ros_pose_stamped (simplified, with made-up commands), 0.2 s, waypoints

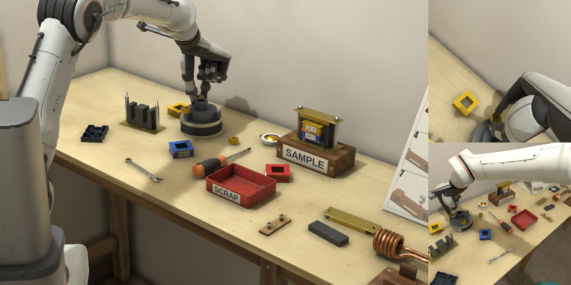R 712 -377 85, 1 0 -100, 78 -63 1, 8, tips 22 46 176, 22 88 179, 9 64 89, -15 61 80, -31 59 73. Base. Camera -1066 -262 799, 90 -8 -43, -8 -100 1
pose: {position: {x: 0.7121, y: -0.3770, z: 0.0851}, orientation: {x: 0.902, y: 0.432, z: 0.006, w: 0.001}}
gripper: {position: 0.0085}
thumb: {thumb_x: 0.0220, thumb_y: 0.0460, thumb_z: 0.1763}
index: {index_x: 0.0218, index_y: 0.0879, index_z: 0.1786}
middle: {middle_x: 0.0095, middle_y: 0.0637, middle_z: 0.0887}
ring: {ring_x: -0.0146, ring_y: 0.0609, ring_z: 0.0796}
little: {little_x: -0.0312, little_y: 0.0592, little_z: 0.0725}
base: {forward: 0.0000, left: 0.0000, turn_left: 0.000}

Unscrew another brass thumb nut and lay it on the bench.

pose: {position: {x: 0.7121, y: -0.3760, z: 0.0881}, orientation: {x: 0.992, y: 0.126, z: 0.007, w: -0.002}}
gripper: {position: 0.0165}
thumb: {thumb_x: 0.0220, thumb_y: 0.0402, thumb_z: 0.1764}
index: {index_x: 0.0213, index_y: 0.0944, index_z: 0.1783}
middle: {middle_x: 0.0094, middle_y: 0.0628, middle_z: 0.0922}
ring: {ring_x: -0.0143, ring_y: 0.0597, ring_z: 0.0814}
little: {little_x: -0.0304, little_y: 0.0576, little_z: 0.0745}
base: {forward: -0.0003, left: -0.0001, turn_left: -0.001}
